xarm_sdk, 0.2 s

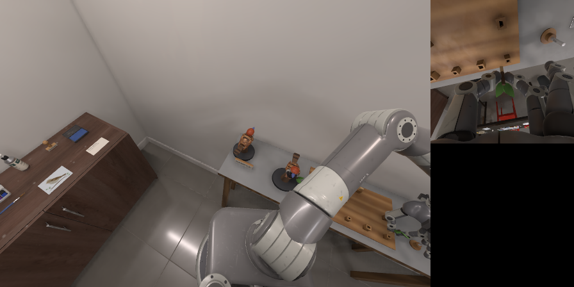R 167 -585 949, -27 7 -96, -62 -77 12, 4, tips 0 -14 176, 30 95 176, 0 13 179, -30 98 175. Base. Camera 12 160 1719, 57 4 -82, 7 -100 0
arm.set_servo_cartesian([166.6, -584.7, 948.8, 173.0, 14.6, -40.5])
arm.set_gripper_position(21)
arm.move_thumb(0.0, -13.8, 176.3)
arm.move_index(30.3, 95.0, 176.5)
arm.move_middle(0.0, 13.2, 178.6)
arm.move_ring(-30.3, 97.6, 175.4)
base.move(0.0, 0.0, 0.0)

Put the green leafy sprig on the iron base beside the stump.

arm.set_servo_cartesian([196.4, -550.3, 959.8, 167.1, 13.6, -51.3])
arm.set_gripper_position(0)
arm.move_thumb(0.0, -6.6, 173.7)
arm.move_index(30.3, 94.5, 176.7)
arm.move_middle(0.0, 2.9, 174.5)
arm.move_ring(-30.3, 97.2, 175.7)
